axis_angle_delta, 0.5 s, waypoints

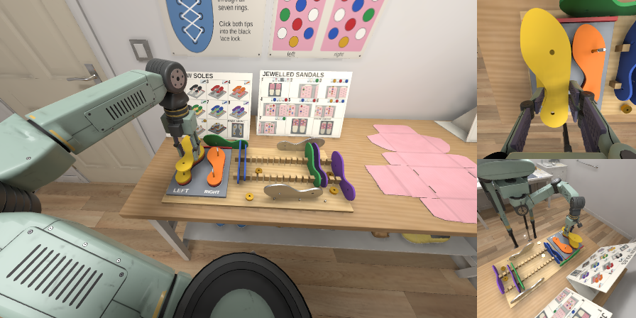R 636 197 122, 0 1 -100, -4 -100 -1, 43. Base. Head 3 45. Camera 237 4 496, 71 4 -71, 5 -100 0

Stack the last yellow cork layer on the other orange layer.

position: 0.2 -9.1 -1.0; rotation: -0.30 -0.05 0.95 1.7; gripper: 3.4
base: 0.0 0.0 0.0
